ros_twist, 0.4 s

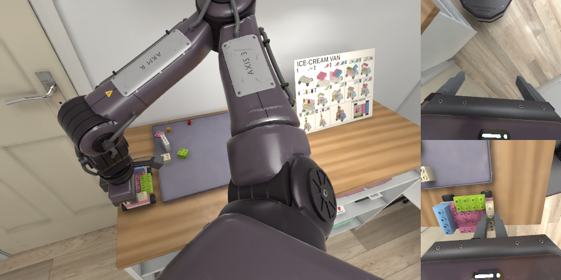R 403 -227 74, 9 -8 -99, -69 71 -11, 14. L 503 91 140, 0 0 -100, 0 100 0, 110. Base. Head -63 43. Camera 91 -73 546, 33 -65 -68, -89 -45 0

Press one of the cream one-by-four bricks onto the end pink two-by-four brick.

right_twist: {linear: {x: 0.006, y: -0.001, z: 0.018}, angular: {x: 0.00, y: 0.00, z: 0.00}}
right_gripper: {position: 0.000}
left_twist: {linear: {x: 0.001, y: -0.001, z: -0.001}, angular: {x: 0.00, y: 0.00, z: 0.00}}
left_gripper: {position: 0.110}
cmd_vel: {linear: {x: 0.000, y: 0.000}, angular: {z: 0.000}}
head: {pan: 0.00, tilt: 0.00}
